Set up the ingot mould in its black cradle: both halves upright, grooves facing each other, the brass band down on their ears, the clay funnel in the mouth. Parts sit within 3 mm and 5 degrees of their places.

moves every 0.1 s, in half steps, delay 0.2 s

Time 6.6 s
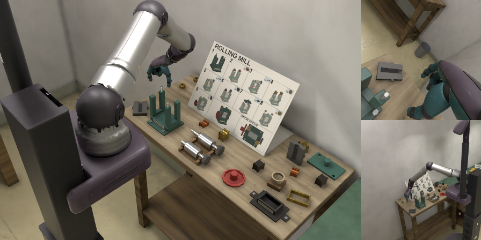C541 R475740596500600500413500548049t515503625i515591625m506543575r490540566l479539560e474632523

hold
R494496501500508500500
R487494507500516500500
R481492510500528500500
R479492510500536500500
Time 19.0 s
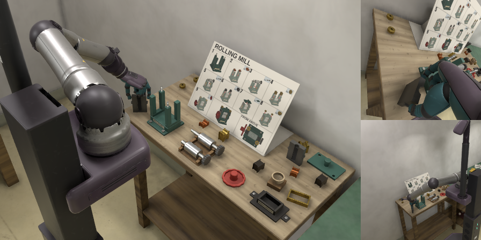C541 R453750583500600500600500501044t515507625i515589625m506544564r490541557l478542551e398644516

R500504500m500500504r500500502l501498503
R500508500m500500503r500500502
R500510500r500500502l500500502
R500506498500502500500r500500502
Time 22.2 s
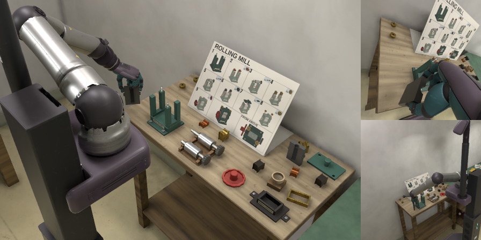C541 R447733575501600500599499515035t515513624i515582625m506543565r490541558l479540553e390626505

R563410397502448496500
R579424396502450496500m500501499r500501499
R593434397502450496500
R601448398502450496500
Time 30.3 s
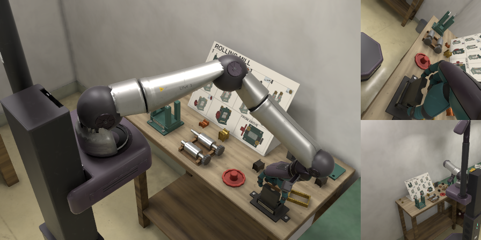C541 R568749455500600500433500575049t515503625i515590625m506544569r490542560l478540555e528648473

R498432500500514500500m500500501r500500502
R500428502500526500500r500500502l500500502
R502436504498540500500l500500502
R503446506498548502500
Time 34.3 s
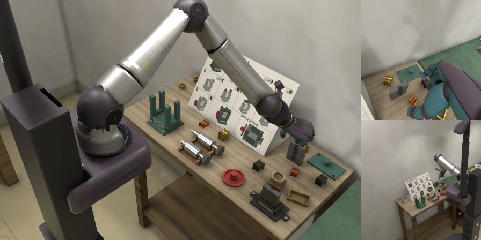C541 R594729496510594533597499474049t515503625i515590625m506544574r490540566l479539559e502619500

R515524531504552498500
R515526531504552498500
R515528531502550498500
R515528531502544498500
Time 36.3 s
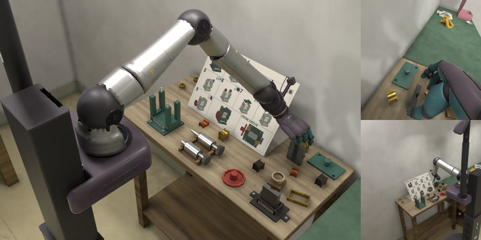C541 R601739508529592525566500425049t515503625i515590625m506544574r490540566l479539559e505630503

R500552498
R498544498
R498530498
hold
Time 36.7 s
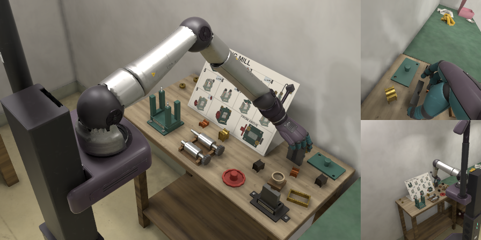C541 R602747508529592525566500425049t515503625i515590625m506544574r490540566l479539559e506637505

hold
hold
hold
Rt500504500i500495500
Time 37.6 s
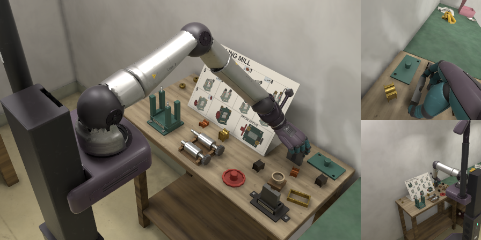C541 R602751508529592525566500425042t515507625i515585625m506544574r490540566l479539559e506641505

Rt500503500i500501500
Rt500502500i500497500
Rt500509499i501489499m500500498r500500498l500500499
Rt501516498i502482498m500500497r500500497l500500497
R498488498t501518498i502480497m500500497l501500497
R498470498t501519498i502479497m500500497r500500497
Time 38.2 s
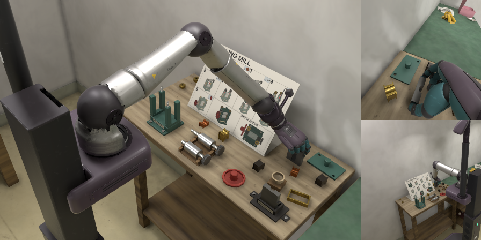C541 R602751508529592525566500425037t515511624i515582625m506544573r490540565l479539559e506641505

R491444487m500500497r500500497l501501498
R483416468502500498500m500500497r500500497l500500498
R465408439t503520497m500500497r500500497l500500498
R449408411m500500497r500500497l500500498
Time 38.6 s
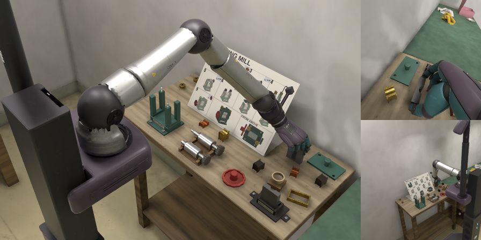C541 R601747507529592525566500425036t514511624i515581625m506544569r490540562l479540555e505638505

R435426392500498500500
R428444380m500500497r500501498l500501498
R424466371
R423480369
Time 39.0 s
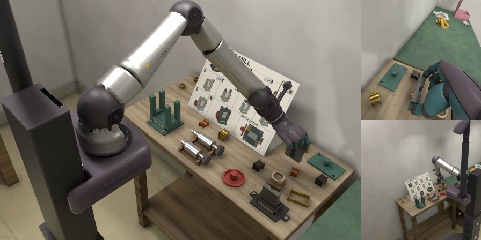C541 R594734494530592526566500425036t515511624i515581625m506544565r491540559l479540553e499624506

R421494369m500501499r499501499l500501499e467536539
R418508371e474564544
R425522383e485586541
R438538404r500501499
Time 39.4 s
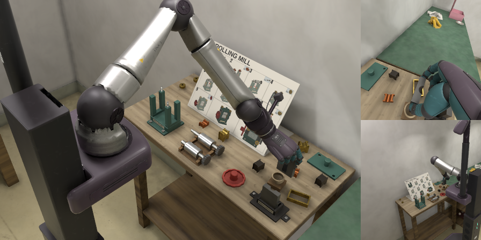C541 R582732474530592526567500425036t515511624i515581625m506545563r490541557l478541551e493622510

R455548432500500500500
R471550459
R484538479
R491522489
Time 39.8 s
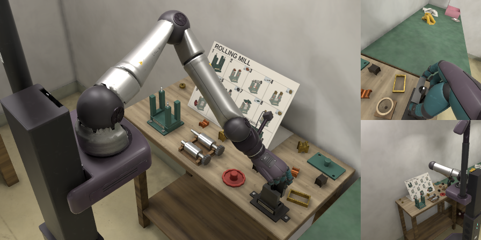C541 R572738459529592526567500425037t515511624i515581625m506545563r490542556l478542551e491636516

hold
hold
hold
hold
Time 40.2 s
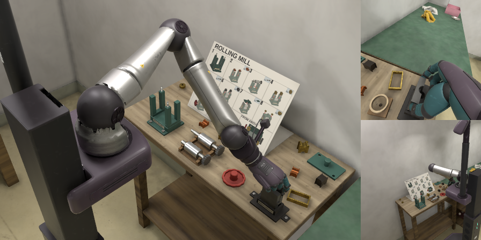C541 R571742458529592526567500426037t515511624i515581625m506545563r490542556l478542551e491643517

R498498498
R498502496
R498506496
R498510496
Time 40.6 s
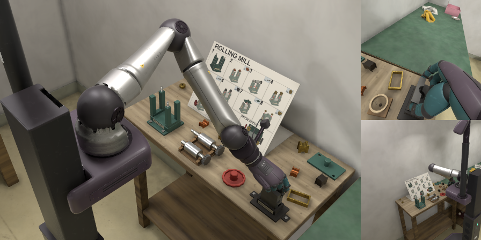C541 R571742458529592526567500426037t515511624i515581625m506545563r490542556l478542551e491644517

R498510496
R498510496
R498510498
R498510498
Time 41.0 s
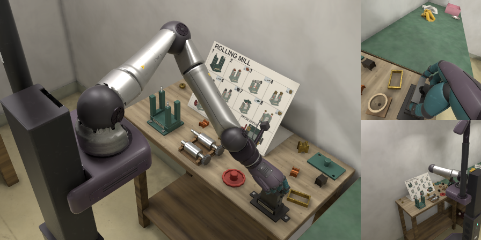C541 R571745457529592526567500425037t515511624i515581625m506545563r490542556l478542551e491646518

R498510498t503520497r500501499
R498510498e496520504
R498510498e496520504
R498510498
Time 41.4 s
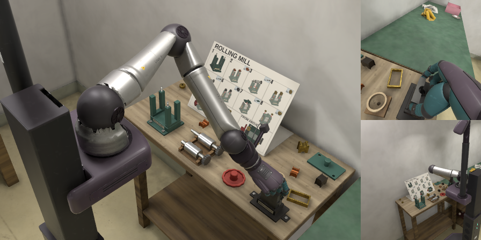C541 R571747457529592526567500425037t515511624i515581625m506545563r490542556l478542551e491648518

R498510498
R498510498
R498508498
hold
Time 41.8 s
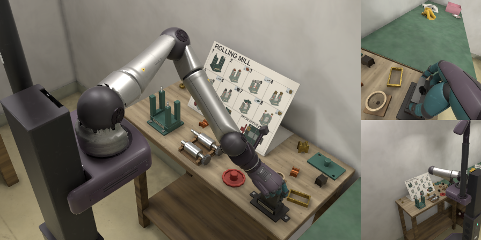C541 R571749457529592526567500426037t515511624i515581625m506545563r490543556l478542551e491651518

hold
R498496498
hold
hold
hold
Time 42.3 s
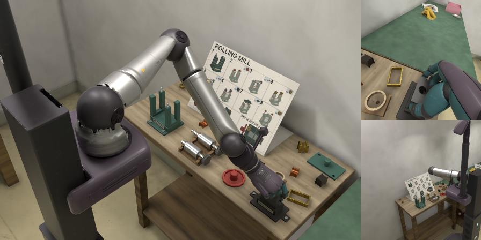C541 R571749457529592526567500426037t516511624i515581625m506545563r490543556l478542551e491652518

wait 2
R500500498t502517498i501483498
Rt501507500i500493500
Rt500499500i500501500
Rt500497500i500503500
Rt500496500i500505500
Rt500492500i500509500m500499504r500499504l500499503
Rt500494500i500507500m500499506r500499503
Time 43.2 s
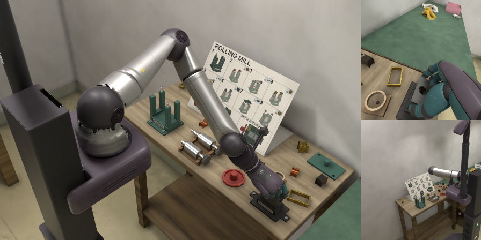C541 R571749457529592526567500426040t516509624i515583625m506545563r490543556l478542551e491652518

Rt500497500i500503500m500500506r500498506l500498506
R498498500m500500506r500499504
R498484500m500499505l500500503
R500468500m500499504r500500502l501500502
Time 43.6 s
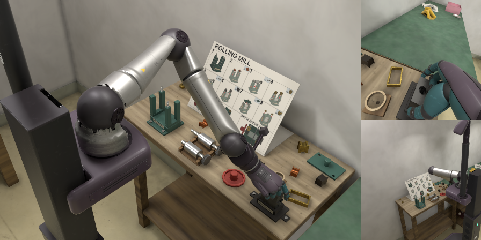C541 R571750457529592526567500425050t516502624i515591626m506544568r490541560l478540554e491652518

R506444499498498500500r500500502
R516428501496494502500r500500502e507418485
R540428507488486505500r500500502l500500501e516412475
R563444515479482510500e532412458
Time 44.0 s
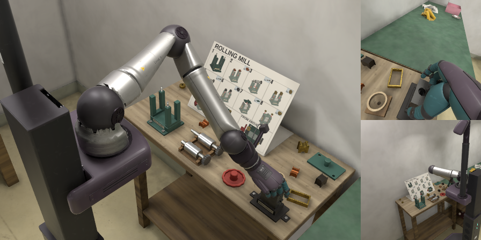C541 R571746457529592526567500426049t515503624i515590626m506543574r490541564l479539558e491647518

R581472521473478514500e547428448
R587500521468476517500
R581526519468474521500
R573544518472474524500
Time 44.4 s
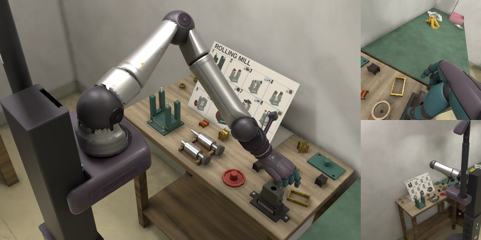C541 R579737459523595520573497432049t515503624i515590626m506543574r490541565l479539559e495634513

R565554515476472524500
R557562515480472522500
R541560509487476517500
R526554506493484511500
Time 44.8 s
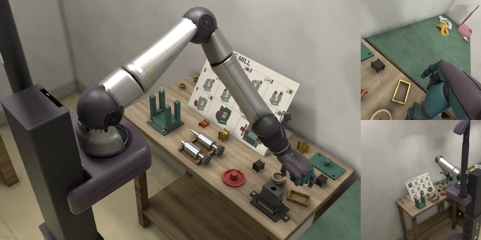C541 R590743462509599506582496443049t515503624i515590626m506543574r490541565l479539559e510625494

R510538503498490506500
hold
hold
hold
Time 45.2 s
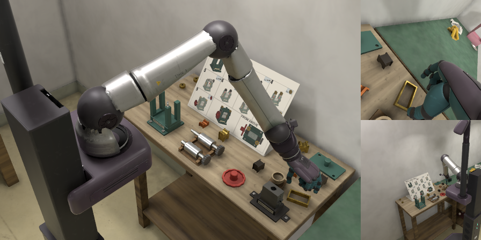C541 R596752463500600500588500453049t515503624i515590626m506543574r490541565l479539559e520627480

hold
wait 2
R496500500
hold
hold
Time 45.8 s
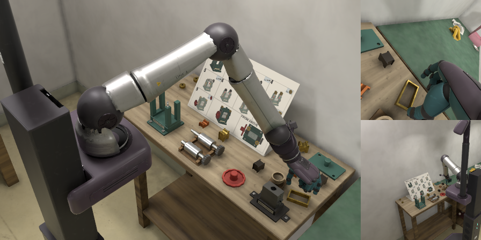C541 R596753463500600500589500454049t515503624i515590626m506543574r490541565l479539559e521628480

hold
R498514500t500496500i500504500
R498532500t500495500i500506500
R498550500
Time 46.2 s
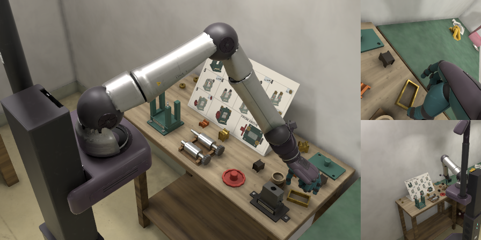C541 R595753463500600500589500454049t515503624i515590626m506543574r490541565l479539559e520628481

R498558500i500502500e507558517
R498556498e507556513
R498548500
R498530500
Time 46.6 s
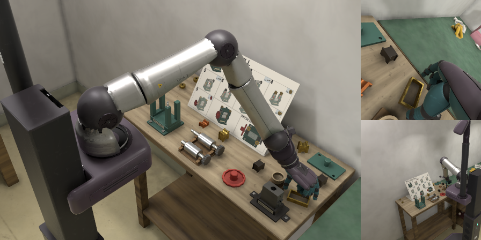C541 R595761463500600500589500454057t515498624i515596626m506543574r490541565l479539559e521635483

hold
hold
hold
Rt500505500i500496500
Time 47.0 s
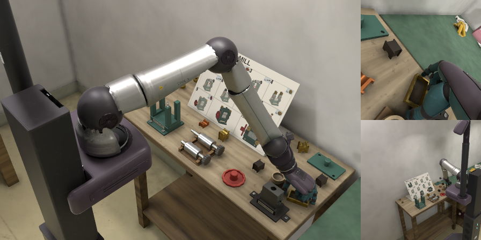C541 R595766463500600500589500454057t515498624i515596626m506543574r490541565l479539559e522641484

hold
Rt500505500i500496500
Rt499505500i500496500
Rt499505500
Rt500504500i500496500
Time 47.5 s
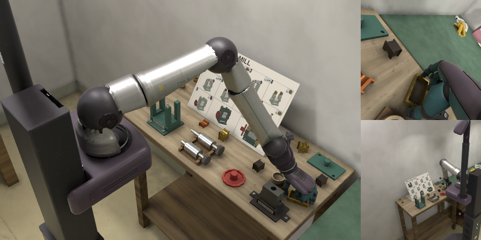C541 R595766463500600500589500454050t516503624i515592626m506543574r490541565l479539559e522641484

Rt501500500i500501500
Rt500507500i500493500m500500499
Rt500514500i501486500m500500497r500500497l500500497
Rt500519499i501481500l501500497
R498496498m500500497r500500497
R498482498t501520498i501481499m500500497r500500497l501501498
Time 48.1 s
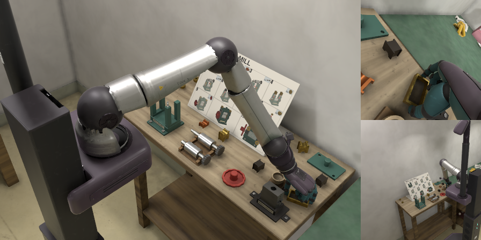C541 R595766463500600500589500454044t515507625i515588626m506543572r490541564l478539558e522641484

R496462498m500500497l500500498
R492432499500508498500m500500497r500500497l500500498
R484408497500516500500m500500497r500500497l500500498
R472386494500524500500
